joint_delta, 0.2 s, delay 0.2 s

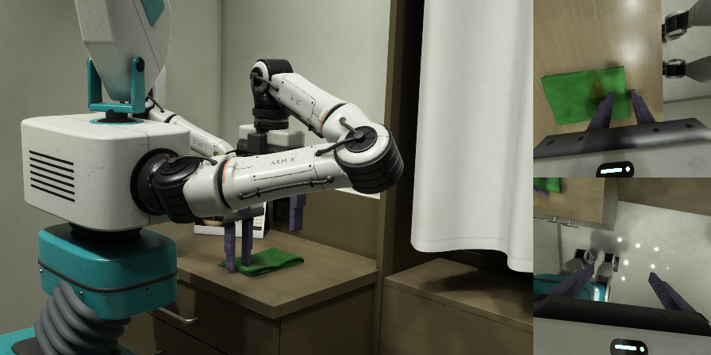R joints 118 65 -74 136 -50 108 -100, 244 -239 1086, 0 0 -100, 0 -100 0, 128. L joints 103 23 -116 95 -79 69 -24, 468 97 860, 0 0 -100, -100 1 0, 40. Torso joints 340. Camera -615 -1120 1405, 68 71 -20, 72 -69 2

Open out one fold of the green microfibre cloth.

R500499500499500500500500 L495496502483506506482478
